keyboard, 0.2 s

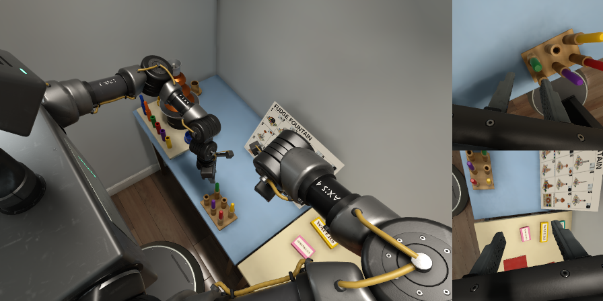R 162 641 314, 17 94 31, 66 -34 67, 68. L -15 934 489, 16 99 -1, -6 0 -100, 38. Base. Camera 1867, 3 83 55, 100 -4 0

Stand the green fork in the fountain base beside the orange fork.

L> d9 f8 s10 e2
